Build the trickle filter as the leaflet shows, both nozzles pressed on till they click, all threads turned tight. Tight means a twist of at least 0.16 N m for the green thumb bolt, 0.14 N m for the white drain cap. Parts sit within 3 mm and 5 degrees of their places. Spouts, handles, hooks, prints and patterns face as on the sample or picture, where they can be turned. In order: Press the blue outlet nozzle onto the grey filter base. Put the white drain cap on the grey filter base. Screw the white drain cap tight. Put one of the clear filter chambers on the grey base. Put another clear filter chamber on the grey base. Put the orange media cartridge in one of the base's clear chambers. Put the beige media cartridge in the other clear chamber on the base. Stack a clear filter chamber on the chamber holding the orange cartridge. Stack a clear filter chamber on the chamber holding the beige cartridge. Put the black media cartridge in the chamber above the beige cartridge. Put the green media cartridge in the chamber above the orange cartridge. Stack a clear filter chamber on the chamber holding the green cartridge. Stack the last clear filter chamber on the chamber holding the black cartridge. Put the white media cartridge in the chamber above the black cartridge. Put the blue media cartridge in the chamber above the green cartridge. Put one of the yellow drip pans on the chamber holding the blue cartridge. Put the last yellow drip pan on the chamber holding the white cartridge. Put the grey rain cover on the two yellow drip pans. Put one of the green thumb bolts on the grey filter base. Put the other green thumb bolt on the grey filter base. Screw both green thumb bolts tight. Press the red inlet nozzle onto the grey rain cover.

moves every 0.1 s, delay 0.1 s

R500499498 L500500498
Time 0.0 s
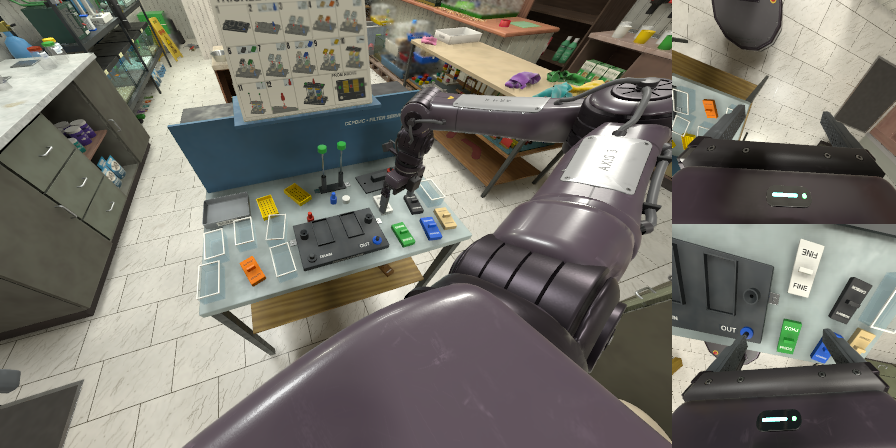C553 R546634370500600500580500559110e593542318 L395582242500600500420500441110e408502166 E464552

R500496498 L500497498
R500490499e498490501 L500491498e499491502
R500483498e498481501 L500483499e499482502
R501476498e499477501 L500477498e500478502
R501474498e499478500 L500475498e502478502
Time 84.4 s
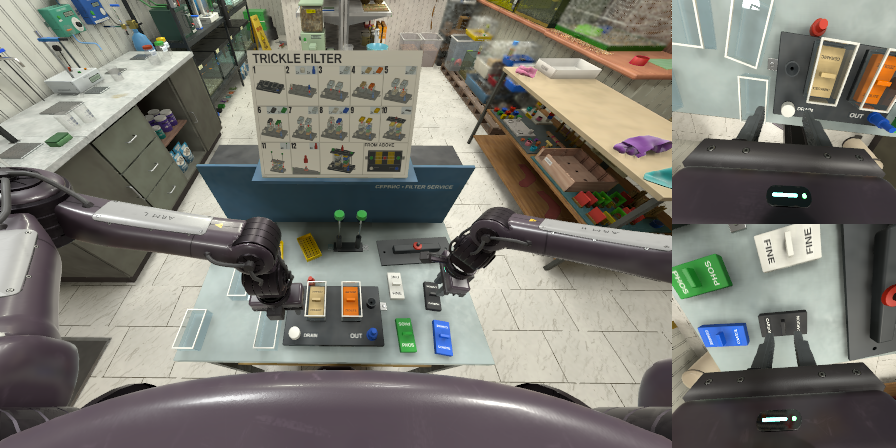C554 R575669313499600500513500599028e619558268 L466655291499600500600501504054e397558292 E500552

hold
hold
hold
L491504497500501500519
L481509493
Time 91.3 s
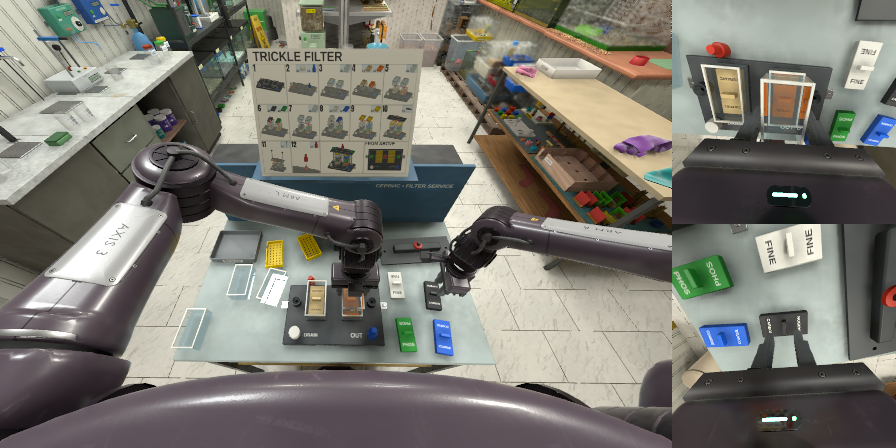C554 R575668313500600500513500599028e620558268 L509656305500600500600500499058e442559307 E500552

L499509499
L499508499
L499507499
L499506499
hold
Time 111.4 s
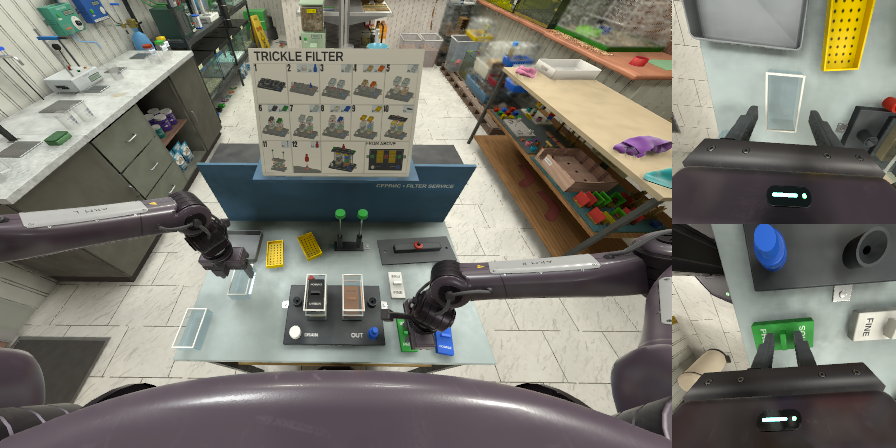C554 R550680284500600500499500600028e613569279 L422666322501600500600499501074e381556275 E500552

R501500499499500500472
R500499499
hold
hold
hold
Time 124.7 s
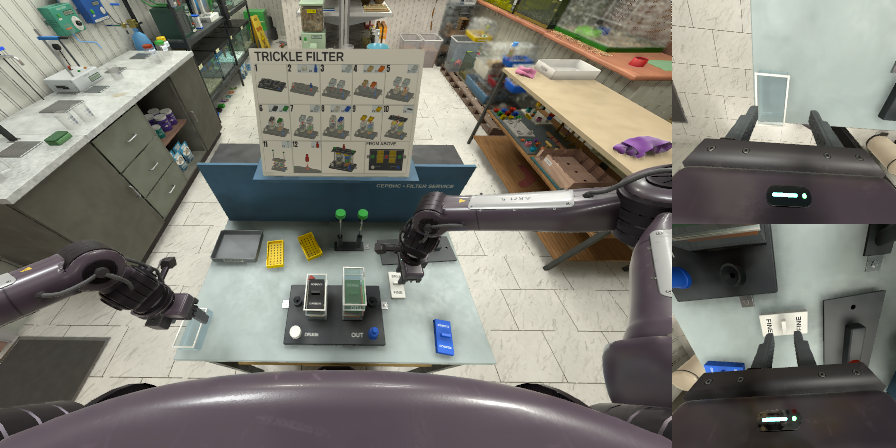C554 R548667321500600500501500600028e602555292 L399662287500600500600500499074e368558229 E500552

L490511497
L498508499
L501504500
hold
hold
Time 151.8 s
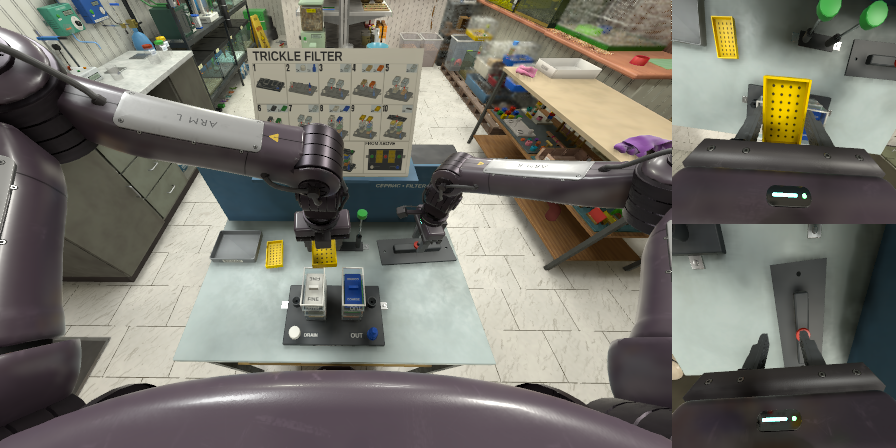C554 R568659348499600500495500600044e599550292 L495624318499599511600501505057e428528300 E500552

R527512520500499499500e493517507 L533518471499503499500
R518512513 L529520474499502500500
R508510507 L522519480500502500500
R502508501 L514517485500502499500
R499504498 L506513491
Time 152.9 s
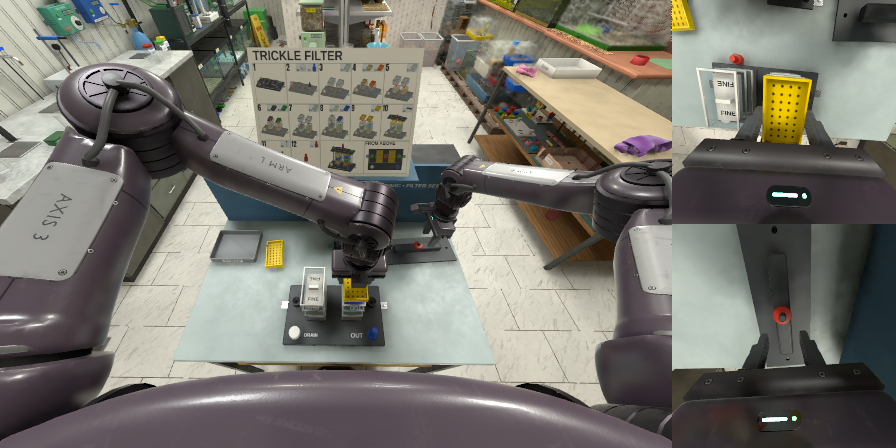C554 R577666355500600500494500600044e596556294 L510637305500599510600500500057e444536304 E500552

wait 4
R498498499
hold
hold
hold
L498504498
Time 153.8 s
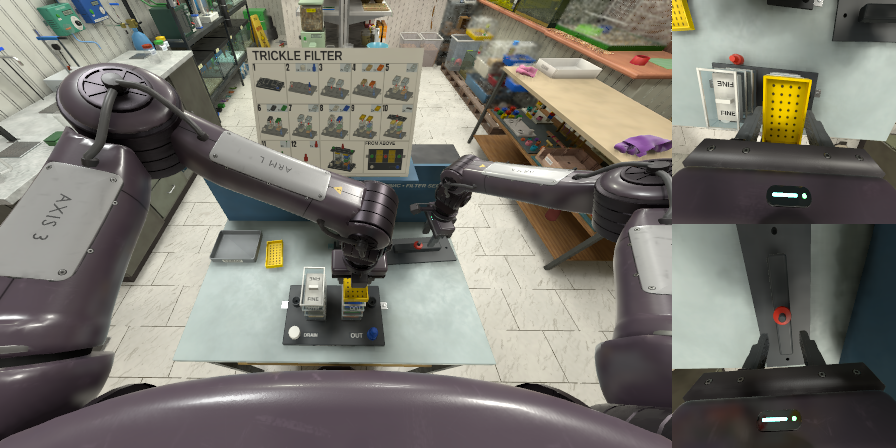C554 R577665355500600500494500600044e596556294 L510637305500599510600500500057e444536304 E500552

L498508498499500500500
L498510499
L498509499
L499508498
L499506499
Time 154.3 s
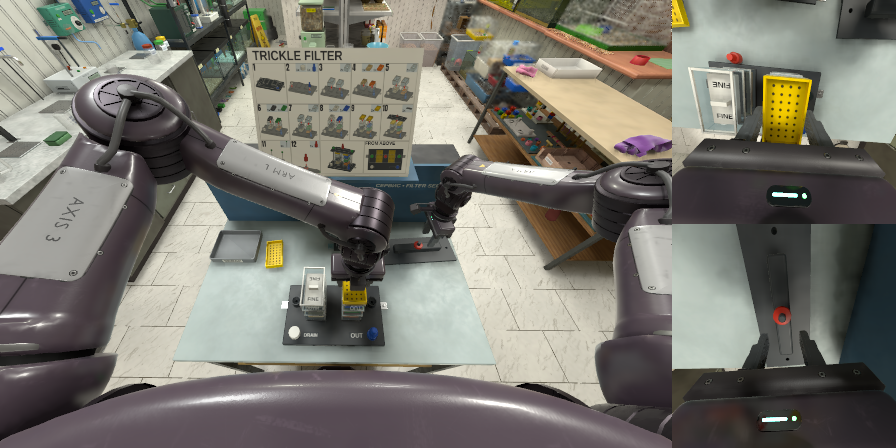C554 R577665355500600500494500600044e596556294 L510642305500600509600500500057e444539305 E500552

L499503499
hold
hold
L499500499500500500513
hold
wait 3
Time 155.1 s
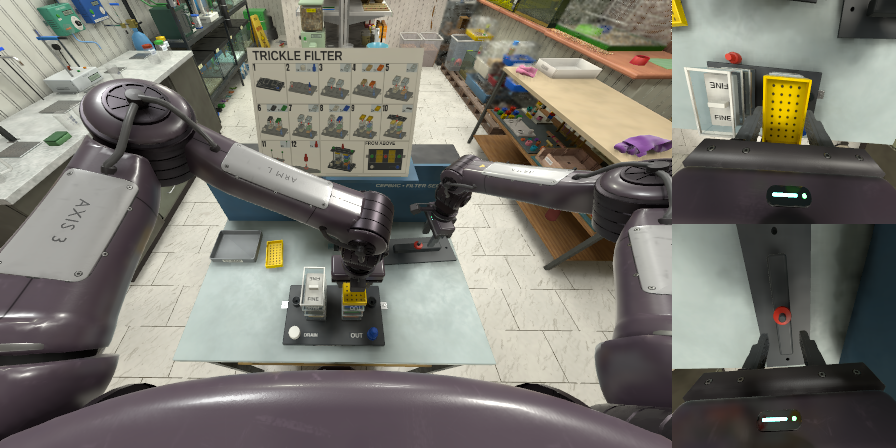C554 R577665355500600500494500600044e596556294 L510643305500600509600500500060e445540305 E500552

L499500499
L499494498
L499482498e497488498
L496469499500500500504e491481496
L492458499499499500500e485474493
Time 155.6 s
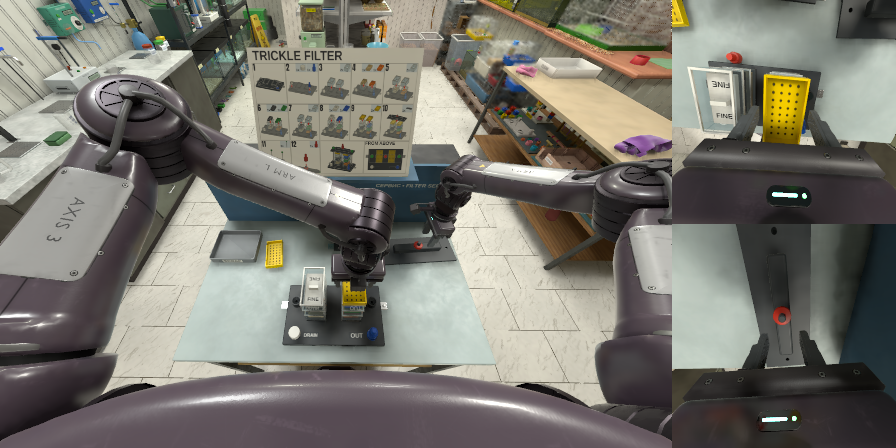C554 R577666355500600500494500600044e596556294 L509638305500600509600500500074e443535304 E500552

L482459498498498500500e479466488
L467470497498497500500e467472487
L456487496e458489490
L450504497499498500500e455502492
L449517500498498500500e456509492
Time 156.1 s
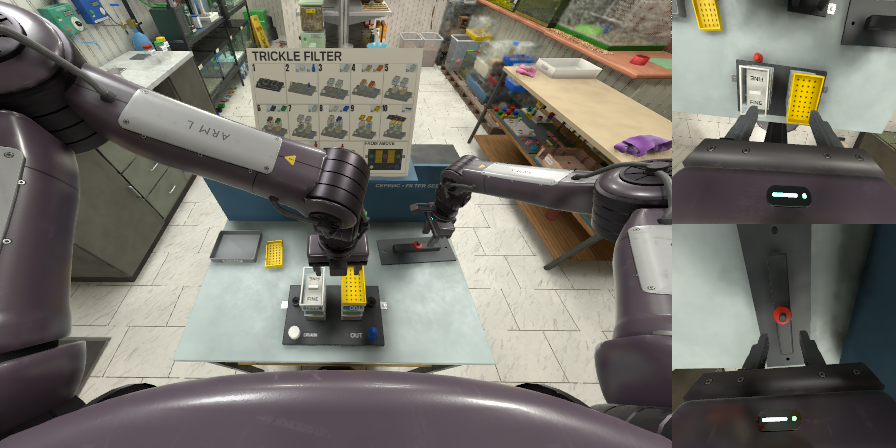C554 R577665355500600500494500600044e596556294 L494623304500600507600500503074e423525298 E500552

L451523503498498500500
L454525509499498500500
L458527515499498500500e465521491
L462528522499498500500e474522493
L466528529
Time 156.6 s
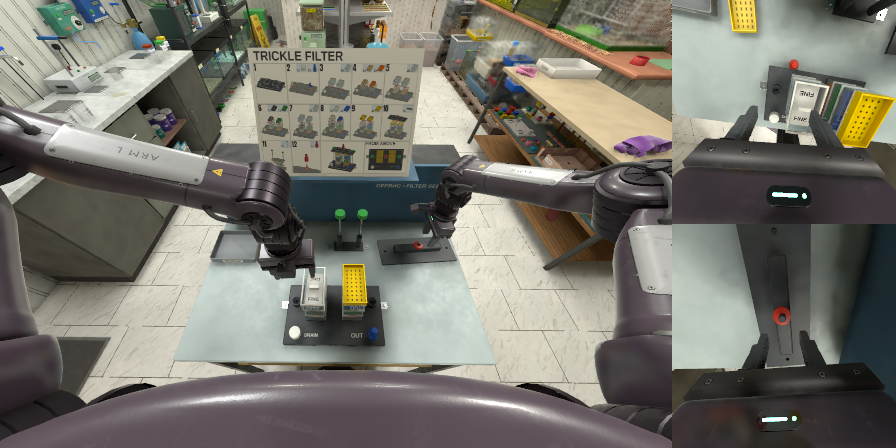C554 R577665355500600500494500600044e597556294 L469637309500600504600499508074e403534292 E500552

L471528534499498500500
L475528537
L477528538500498500500
L478528539500498500500
L479527538
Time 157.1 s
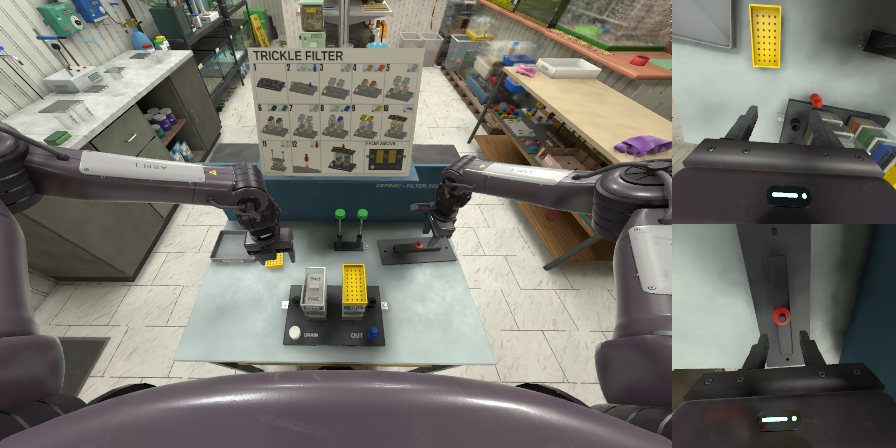C554 R577665355500600500494500600044e597556294 L454653329500600502599500511074e402544294 E500552

L480525536500499500500e512524510
L482522531499498500500e512526509
L485518525e511521508
L490512518
L494507511
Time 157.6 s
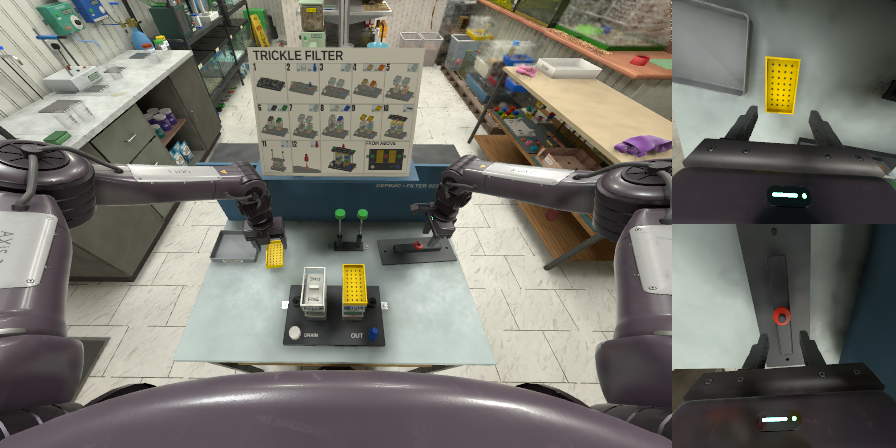C554 R577665355500600500494500600044e597555294 L444666347500600500599500513074e407554297 E500552

L497503504
L498500501
hold
hold
hold
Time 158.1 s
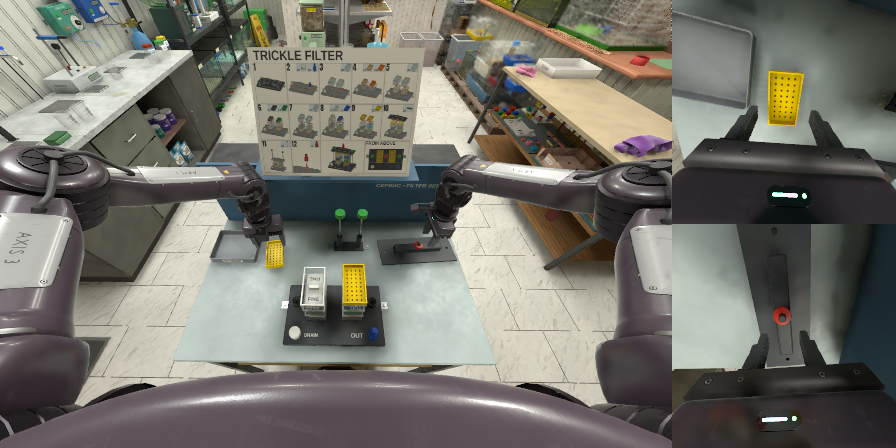C554 R577665355500600500494500600044e597556294 L443667350500600500599500513074e408555298 E500552

hold
hold
hold
L501499498
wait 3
L499508499500499500500
L499516498
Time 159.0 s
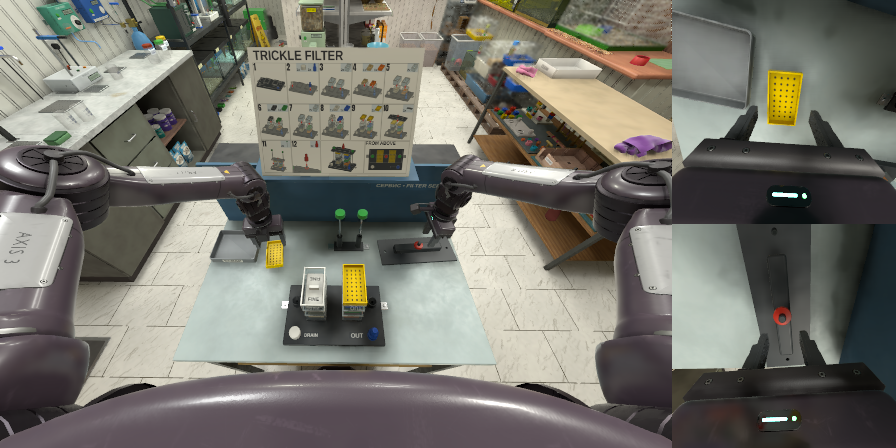C554 R577665355500600500494500600044e597556294 L443667350500600500599500513074e408556298 E500552

L499522497
L500523498
L500521498500500500500
L500517499
L500512499
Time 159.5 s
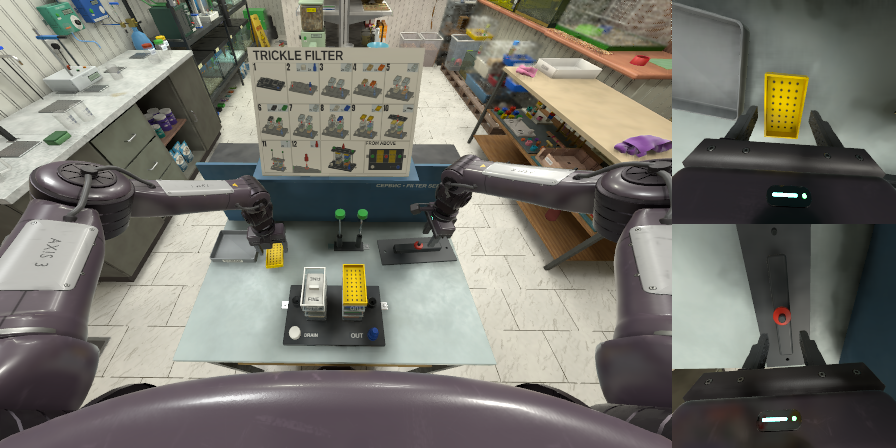C554 R577665355500600500494500600044e597556294 L443679349500600500599500514074e412563299 E500552

L500507498
hold
hold
L499499499500500500480
hold
hold
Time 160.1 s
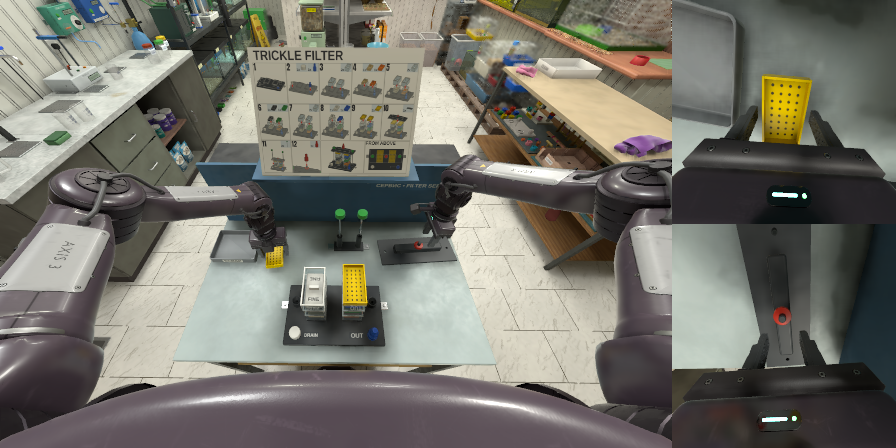C554 R577665355500600500494500600044e597556294 L443682349500600500599500514074e412565299 E500552

hold
hold
hold
L500497499
L500488498
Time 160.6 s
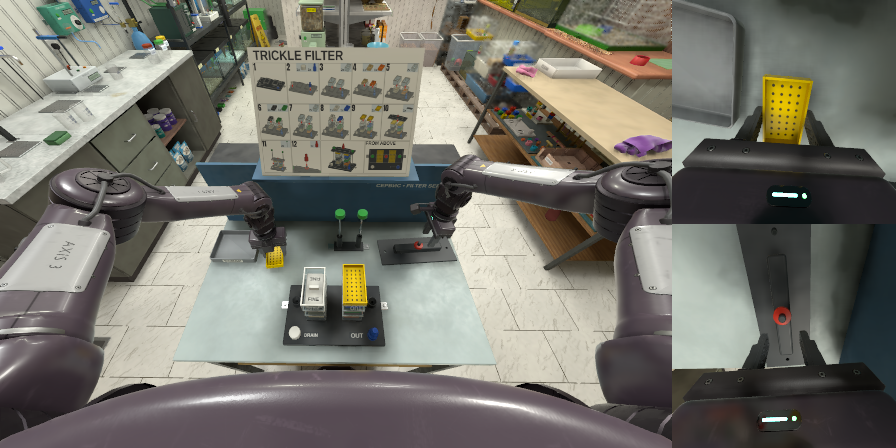C554 R577665355500600500494500600044e597556294 L443682349500600500599500514057e412564299 E500552

L501477495
L504468484500501500500
L507463472500502500500
L509461466500502500500e481473490
L511461464500502500500
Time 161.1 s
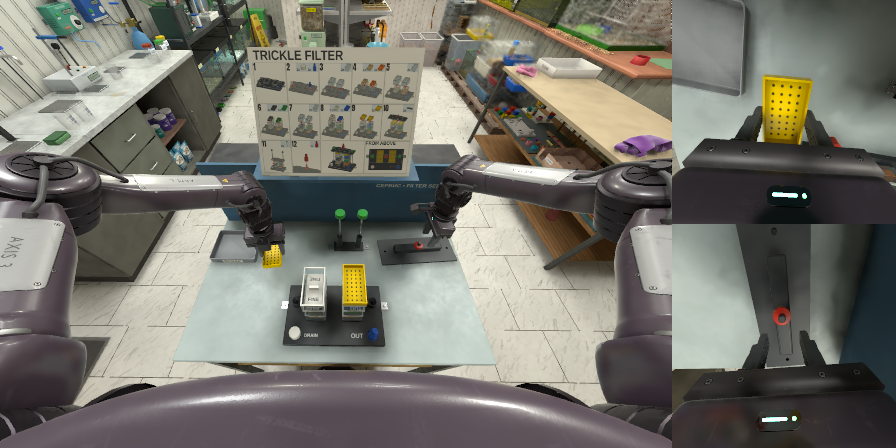C554 R577665355500600500494500600044e597556294 L446665339500600500599500512057e403553295 E500552

L514461464500503500500
L517462465499503500500
L521464467499502500500
L525465468499502500500
L531467470499503500500
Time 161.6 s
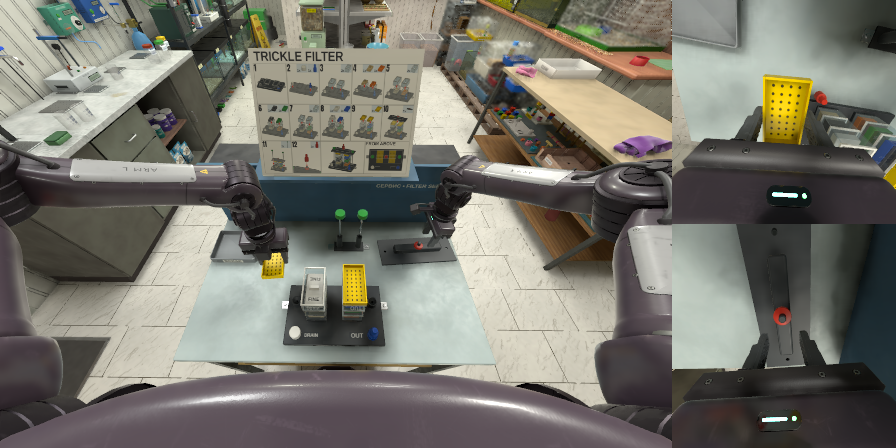C554 R577666355500600500494500600044e597556294 L457645321500600500600500507057e397543290 E500552

L535470472499503500500e519484509
L539473474500502501500
L540476477500502501500
L538482480499502500500e531483512
L531491484499502499500e530484509
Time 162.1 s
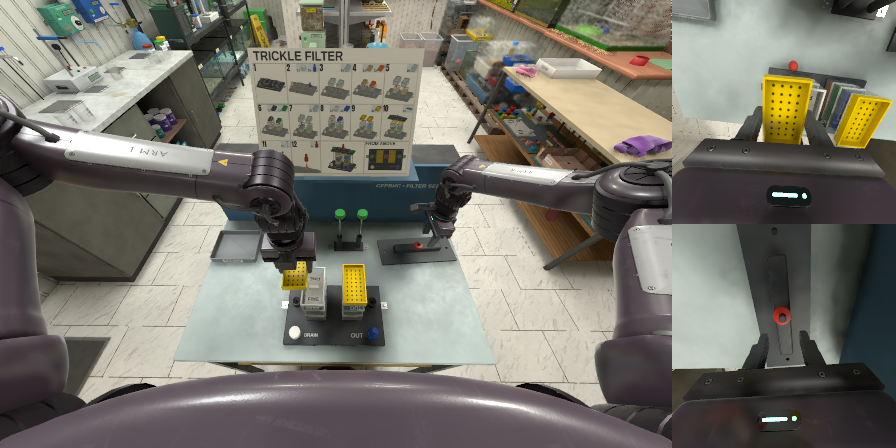C554 R577666355500600500494500600044e597556294 L477631308499600500600501503057e410534296 E500552

L520505488500502499500
L511516492500502500500
L504517496
L500511499
L499505499
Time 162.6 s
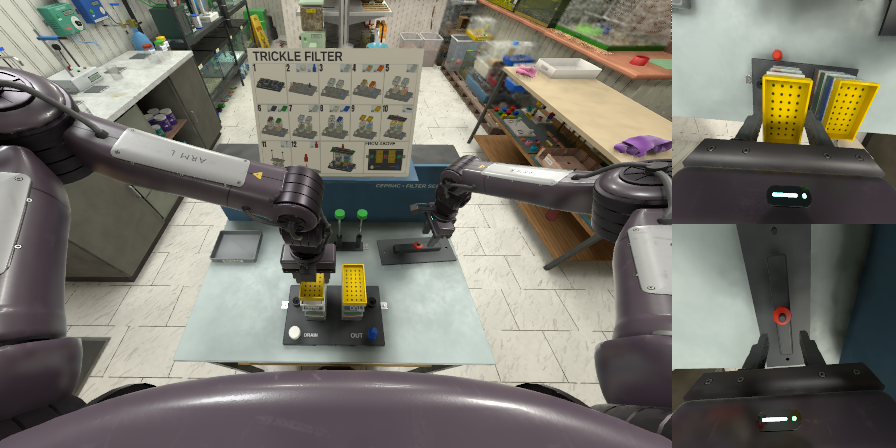C554 R577666355500600500494500600044e597556294 L484637305499600499600501500057e418536300 E500552

hold
hold
hold
hold
hold
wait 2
